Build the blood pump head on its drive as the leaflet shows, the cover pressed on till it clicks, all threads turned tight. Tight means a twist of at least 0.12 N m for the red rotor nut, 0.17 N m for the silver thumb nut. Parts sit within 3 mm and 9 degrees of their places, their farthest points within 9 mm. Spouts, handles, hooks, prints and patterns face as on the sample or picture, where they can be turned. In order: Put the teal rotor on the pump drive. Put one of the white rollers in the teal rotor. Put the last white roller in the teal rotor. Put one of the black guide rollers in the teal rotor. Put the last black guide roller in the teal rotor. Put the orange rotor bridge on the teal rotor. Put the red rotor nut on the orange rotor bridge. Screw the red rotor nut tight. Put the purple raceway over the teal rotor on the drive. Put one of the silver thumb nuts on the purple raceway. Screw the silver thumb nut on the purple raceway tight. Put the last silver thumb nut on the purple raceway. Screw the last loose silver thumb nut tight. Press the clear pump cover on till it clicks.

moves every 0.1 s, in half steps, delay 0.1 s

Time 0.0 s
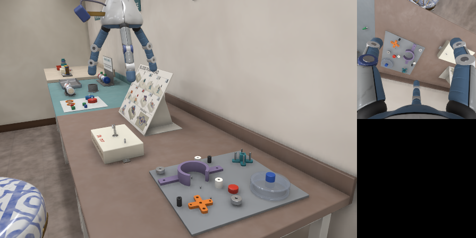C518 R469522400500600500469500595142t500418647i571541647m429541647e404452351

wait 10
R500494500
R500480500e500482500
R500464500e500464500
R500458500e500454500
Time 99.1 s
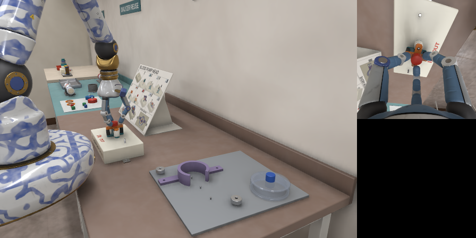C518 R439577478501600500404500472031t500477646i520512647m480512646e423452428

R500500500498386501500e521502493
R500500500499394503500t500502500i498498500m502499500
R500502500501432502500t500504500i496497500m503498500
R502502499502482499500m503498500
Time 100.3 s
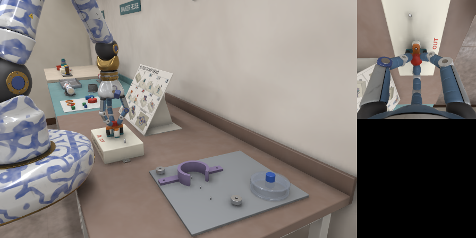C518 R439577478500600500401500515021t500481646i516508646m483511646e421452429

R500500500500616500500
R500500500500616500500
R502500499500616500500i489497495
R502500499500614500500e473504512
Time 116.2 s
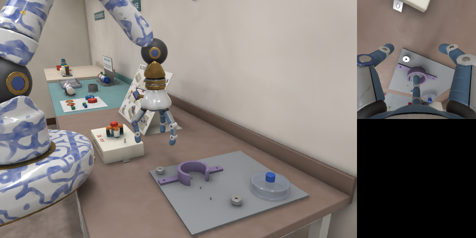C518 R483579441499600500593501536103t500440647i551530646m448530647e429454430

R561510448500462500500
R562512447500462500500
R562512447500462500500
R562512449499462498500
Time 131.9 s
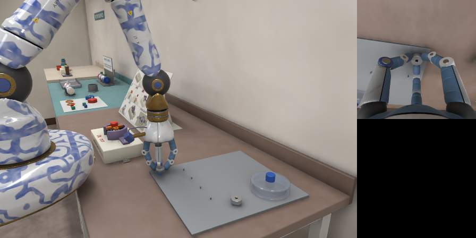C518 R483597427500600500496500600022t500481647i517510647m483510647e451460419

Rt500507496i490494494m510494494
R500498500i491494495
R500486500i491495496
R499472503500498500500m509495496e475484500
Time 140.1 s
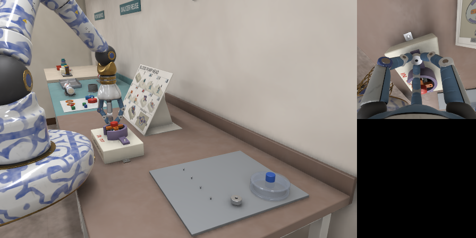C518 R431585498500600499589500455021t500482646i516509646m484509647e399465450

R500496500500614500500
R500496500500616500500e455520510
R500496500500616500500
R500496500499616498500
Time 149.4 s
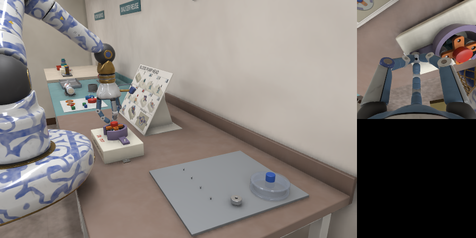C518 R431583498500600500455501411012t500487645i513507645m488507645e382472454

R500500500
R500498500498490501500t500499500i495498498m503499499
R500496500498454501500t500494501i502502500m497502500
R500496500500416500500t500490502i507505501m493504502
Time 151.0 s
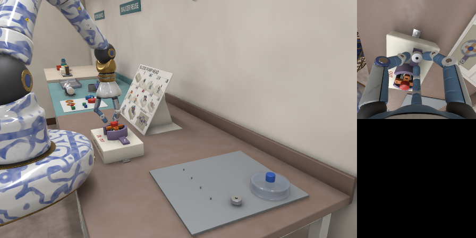C518 R431582498500600500595500533031t500477647i521511646m480512647e404462447

R500500500500394500500
R502498499500392500500
R500500500498394501500
R500500500498394501500e525500496
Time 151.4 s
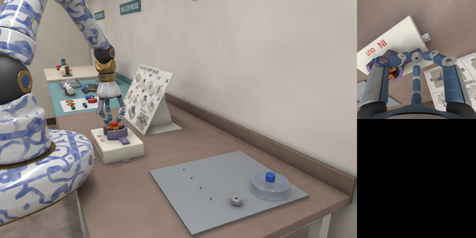C518 R431582498500600500544500590031t500477647i521511646m480512647e410461446

R500500500500394500500
R500500500500394500500
R502500499500392500500
R502502499500392500500
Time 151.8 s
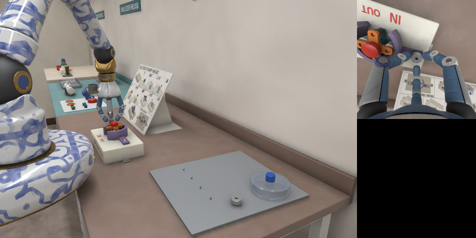C518 R431582498500600500468500595031t500477647i521511646m480512647e416460444

R500502500500392500500
R500502500498392501500
R500502500498394501500
R500504500500402500500t500503500i498500501m502498500
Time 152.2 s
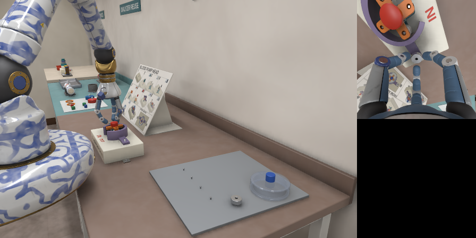C518 R432583498500600500410500544031t500477647i521511646m480512647e423461443

R499504498500436500500t500505500i496498501m504497500
R499506498500484500500t500505500i496498500m504497500
R500506500500540500500t500505500i495497500m505497500e483500507
R500502500500584500500t500501500i495497500m502499500
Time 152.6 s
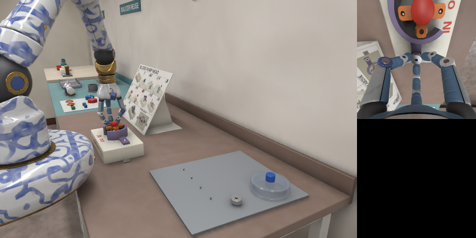C518 R431584498500600500401500513023t500481647i517510647m483510647e428462442

R499500498500606500500i495497500m500499500
R499502498500608500500t500504498i497499498m504497498
R500502500500610500500t500507497i494497496m508494496
R502502499500610500500t500509496i491495494m512492494
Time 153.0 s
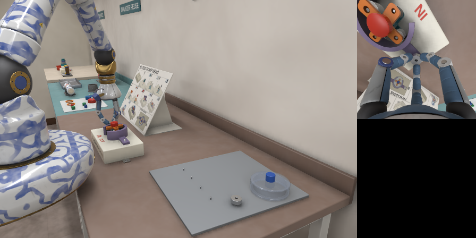C518 R431584498500600500435500576020t500482647i515509647m484510647e422461444

R500500500500608500500
R502500499500608500500t500505498i494497497m507494496e463500511
R502502499500608500500
R499502498499608498500i493498497
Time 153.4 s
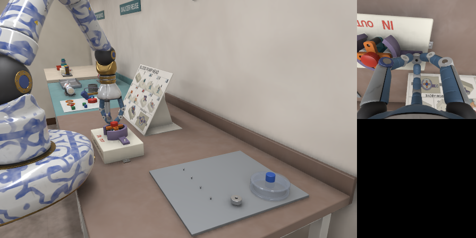C518 R431584498500600500509500600018t500483646i515508646m485510646e415461446

R501500497499606498500
R501500497500608500500
R501502497500608500500
R501502497500608500500m506493497
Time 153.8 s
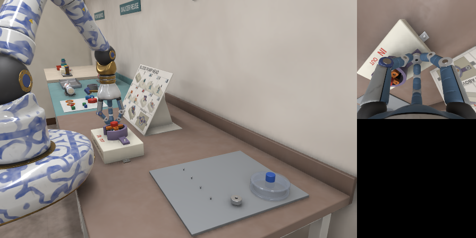C518 R431584498500600500576500565019t500483646i516508646m485510646e408462447

R501500497500608500500
R501500497499606498500
R501502497499608498500e458514511
R498502496500606500500
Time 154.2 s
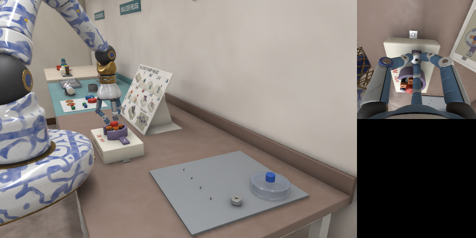C518 R431584498500600500600500493018t500483646i516508646m486510646e402463449

R500502496500608500500i492499497m505493497
R500502496500606500500
R498502496500608500500
R498502496500610500500
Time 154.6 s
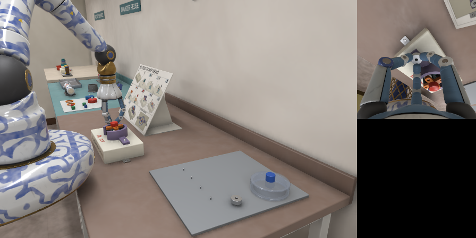C518 R431584498500600501566501425018t500483646i516507646m486509646e394466451

R499502498498608501500i490502497
R499502498498608501500e457526513
R500504500499608498500t500505498i495498498m504496498
R500506500499600498500t500504499i495496498m505497498
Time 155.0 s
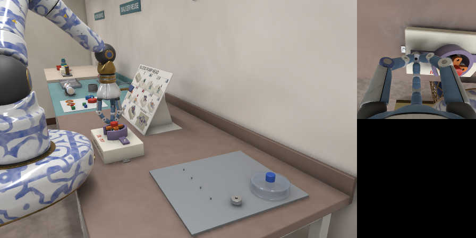C518 R431583498499600501493500400012t500486645i513508645m488506645e387470453

R500506500500566500500i493496497m506496497
hold
hold
hold
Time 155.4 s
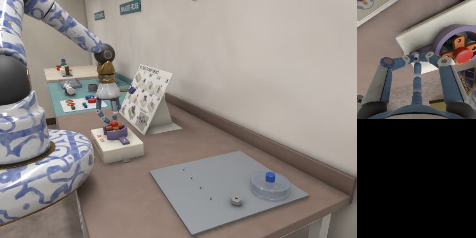C518 R431583498500600501456501410012t500487645i514506645m490509645e382473454

R502504499i493499497m504495497
R502500499498494501500t500498500i498501499m498498499
R502498499498460501500t500492501i504505501m492501501
R502498499500424500500t500490501i507506501m490503501
R500498500500406500500t500490502i507505502
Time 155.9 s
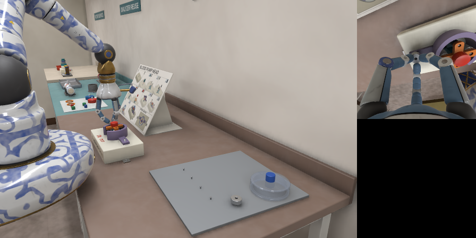C518 R431583498500600500473500404018t500483645i515508645m486509645e383472454

R499498498500402500500t500496501
R500500500500402500500
R500502500500402500500
R500502500500402500500
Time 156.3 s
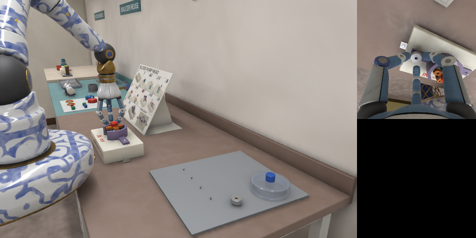C518 R431583498500600500542500409031t500476647i520512647m480512646e390468452

R500502500500408500500e524490494
R500508500500442500500
R500512500t500503500i497498500m502499501
R500510500t500505500i495497500m503498501
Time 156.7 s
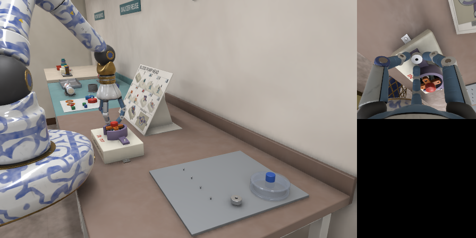C518 R431585498500600500582500443031t500476647i520512647m479512646e395466451

R502506499t500505500m504498500
R502504499500500500500t500505500i498499500m505497500
R499502498500502500500t500501500i500500499m505497500
R499502498500516500500m502499500
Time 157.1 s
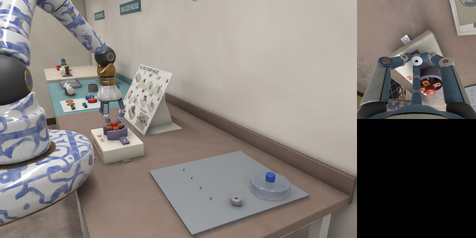C518 R431586498500600500582500443022t500481647i517510647m483510647e395466452

R500502500500530500500t500510496i487492494m510494494
R500500500500536500500t500519491i476487487m520488487
R500500500500538500500t500525486i469483480m527484480
R502500499500540500500t500520489i474486484m522487485
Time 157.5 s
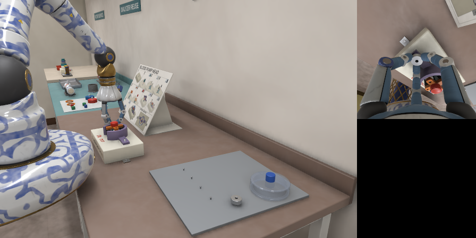C518 R431586498500600500569500427019t500483647i516509646m486508646e394467452

R502498499500540500500t500520489i474485483m523487485
R502498499500538500500t500522487i472484480m525486482
R502500499500538500500t500523487i471483480m526486482
R502498499500538500500
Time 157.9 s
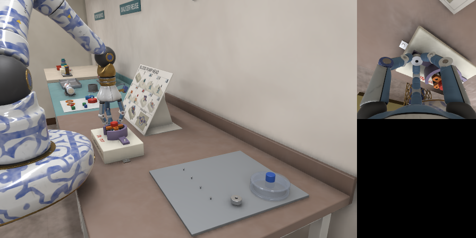C518 R431586498500600500545500411018t500483646i516509646m486508646e391468453

R501498497500538500500
R501498497500538500500
R502498499500536500500
R502498499500524500500
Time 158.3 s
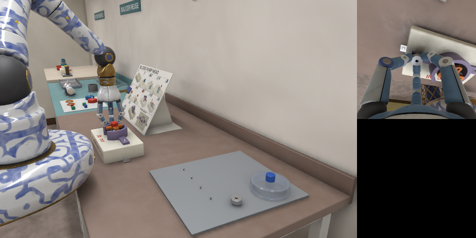C518 R431586498500600500520500402018t500483646i517508646m487508646e389470453

hold
hold
R504498498500516500500i470486480m524485482
R504498498500530500500
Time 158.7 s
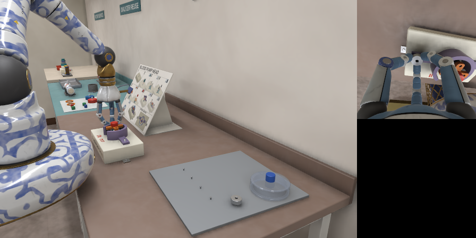C518 R431586498500600500512500401018t500483646i517508646m487509646e388470454

R503498496500538500500e482512505
R503498496500540500500
R503498496500540500500
R503498496500538500500
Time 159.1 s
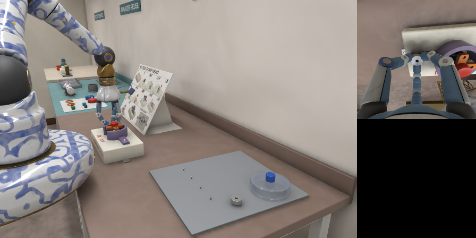C518 R431586498500600501485501401018t500483646i517508646m487509646e385472454

R503498496498524501500t501523487i469487480m523483483
hold
R504498495500502500500
Rt501523487i467489480m521482483
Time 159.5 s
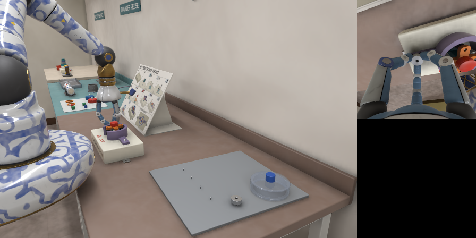C518 R431586498500600500472500404018t500483646i518507646m488509646e384473455

hold
Rt501518491i475489486m517487488
Rt500506497i491496496m506495496
Rt500499500i501500500m500501500
Rt500499500m499501500
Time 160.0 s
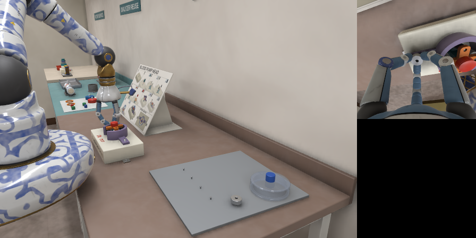C518 R431586498500600500472500404019t500482647i518507647m487509646e384473455

Rt500499500i502501500m499501500
Rt500499499i502501500m499501499
Rt500496499i504503500m495503499
Rt500496499i502504500m494503500
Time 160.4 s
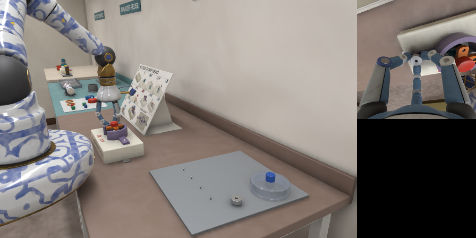C518 R431586498500600500471500404025t500479647i520508647m485511646e384473455

Ri502505500m494502501
Ri502506501
R499500498500492500500i502506501
R499500498500454500500i502507501
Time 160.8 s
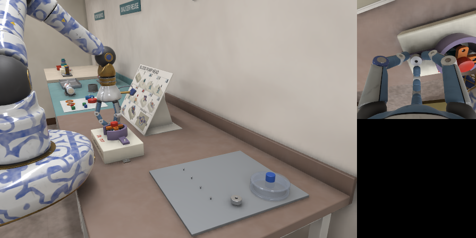C518 R431586498500600500471500404032t500475646i521509646m479513646e384473455

R501500497500412500500
R502500499500390500500
R500498500500384500500i500499500
R498498501500386500500i500498500
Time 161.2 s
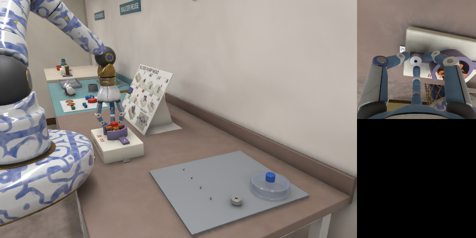C518 R432586498500600500524500403035t500475646i522515647m478513647e389470453

R500498500500392500500
R501500502500432500500
R500500500500474500500
Rm501502500
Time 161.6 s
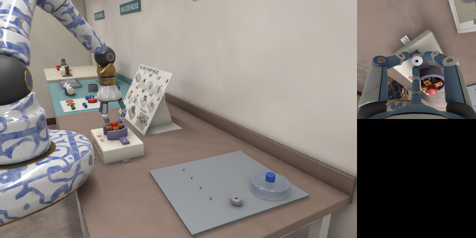C518 R431586498500600500581500441035t500475646i522513647m478511646e396466451

Rt500502500i498498500m503501500
Rt500504500i496497500m505500500
Ri496497500
Rt500504500i495497500m504500500
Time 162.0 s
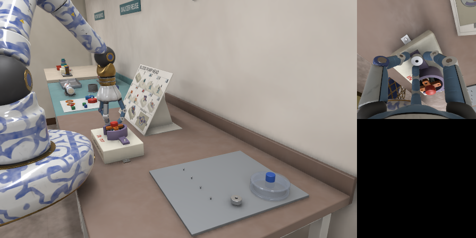C518 R431586498500600500582500443030t500476646i521512647m480510646e396466451

Rt500504500i495497500m504499500
Rt500504501i495497500m504498501
Rt500499500i500500499m504498500
Rt500504498i493496496m505497497
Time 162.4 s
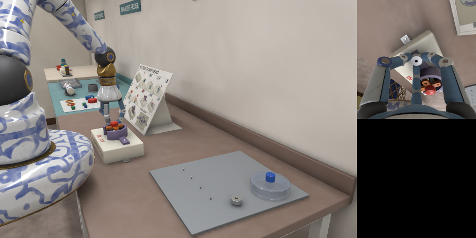C518 R432586498500600500582500443022t500480647i517510648m484509647e396466451

Rt500513493i482489489m516491490
Rt500517492i477487487m519489487
hold
Ri480488488
Ri480487488
hold
R500498500500502500500
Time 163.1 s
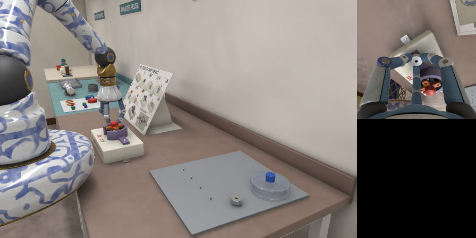C518 R432586498500600500582500443019t500482646i515509646m486508646e396466452

R500498500500516500500
R498498501500530500500e484506504
R498498501500536500500
R500498500500538500500t500517491i476487485m519485486
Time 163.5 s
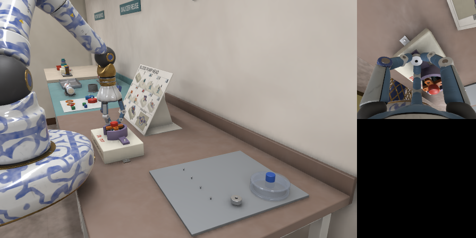C518 R431586498500600500573500432019t500482646i516508646m487510646e395467452

R500498500500540500500t500519490i473486482m521482484
R501498502500540500500t500521488i469486480m522480482
R501498502500540500500i468488480m521480483
R504498503500540500500i467490480m519479483
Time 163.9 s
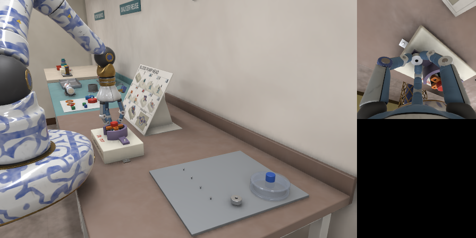C518 R431586497500600500552500415019t500482646i519505646m489511645e392468453

R504498503500540500500
R504498503500540500500
R505498502500540500500i465492479m518478483
R505498502500538500500
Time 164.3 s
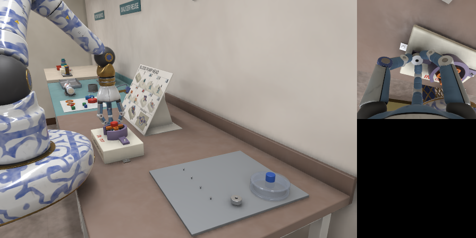C518 R431586498500600500527500404019t500482645i520504647m490511645e389469453

R504498500500526500500i464494479m517477483
hold
Rt501521489i464495479m516476484
hold
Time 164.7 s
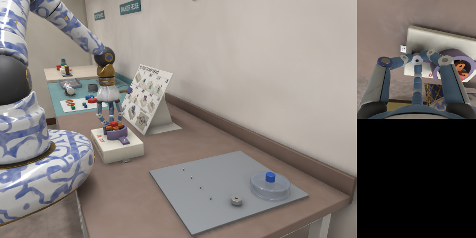C518 R431586498500600500514500401019t500482645i520505647m490510645e388470454

R506498499500506500500t501521489i463496479m516476484
R506498499502518499500t501521488
R506498499502532499500t501521488i462496478
R506498499500540500500t501521488m516477483e485512506
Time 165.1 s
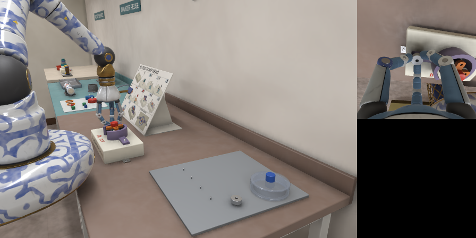C518 R431586498500600500507500400018t500482645i519505647m489509645e387470454

R506498499500542500500t501521488i462497478
R506498499500542500500t502521489m516476484
R505498497500540500500t502520489i461498478
R505498497500528500500t502521489
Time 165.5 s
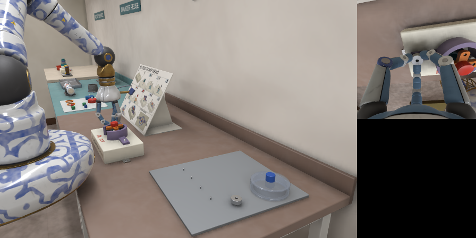C518 R431586498500600500480500402018t500482645i519505647m488508645e385472455

Rt502521488m517475482
Rt502521489i464501479m519474481
Rt502520489i464501479
Rt501516492i471499484m518481486
Rt500505498i491499497m506493497
Rt500499500i501500500m499500500
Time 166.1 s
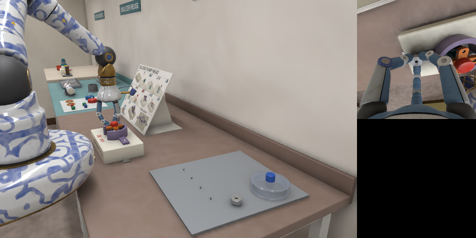C518 R432586498500600500472500404018t500483645i517504646m486510646e384473455

Rt500499500i501501500
Rt500499500i500502500m498500500
Rt500499499i500503499m497500500
Rt500496500i503505500m494502500
Rt500494500i504507500
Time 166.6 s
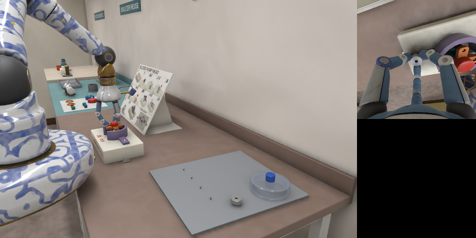C518 R431586498500600500472500404024t500480646i520504646m484511646e384473455

Ri503507500
Rt500499500i501505500
R502498499500494500500i500505500
R501498497500454500500i500505501
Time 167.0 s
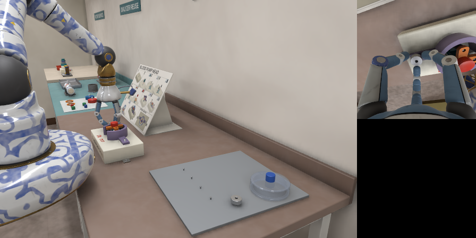C518 R431586498500600500472500404033t500474646i522509646m479513646e384473455

R501500497500412500500i501505501
R500500500500390500500t500500501i501502501
R501500502500384500500i501500500
R500498500500384500500i500499500e532484492
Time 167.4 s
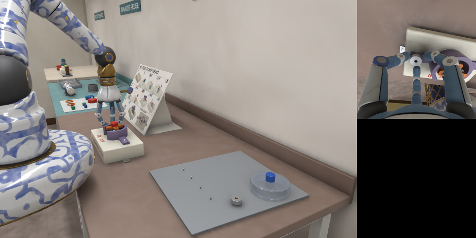C518 R431586498500600500524500403034t500475646i522514647m479513646e389470453

R500498500500394500500
R500498500500432500500i500499500
R500498500500476500500
Rm500502501
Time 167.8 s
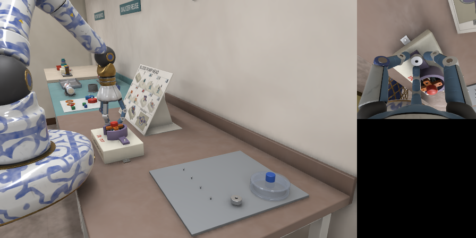C518 R431586498500600500581500441033t500475647i522513647m479511646e395467452

Rt500503500i498499500m502501501
Rt500506500i496498500m504500501
Rm505499500
Rt500506500i496497500m505498500
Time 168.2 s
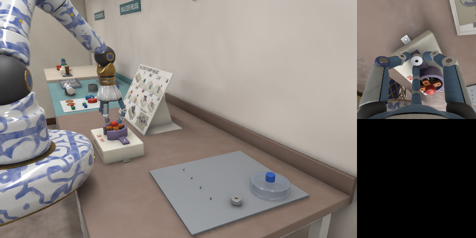C518 R431585498500600500582500443029t500478647i521512647m480510647e395467452

Rt500501500i496497500m505497500
Ri496497500m502499500
Rt500503499i499499499m502499499
Rt500513495i488494494m512493493
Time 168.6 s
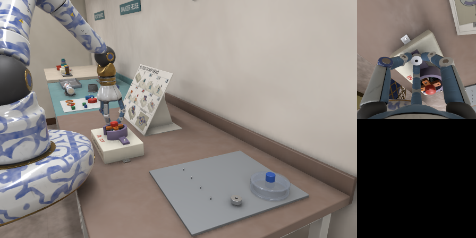C518 R431586498500600500582500442021t500482647i517509647m484509647e395467452

Rt500521490i479488487m522487486
Rt500519491
R502500499t500517491
Rm520489488
Rt500519490i478486486m523488486
Rt500521488i475485483m525486483
R502500499500502500500t500523486i473484480m528485480
R502500499500514500500
R502498499500528500500t500523487m527485481
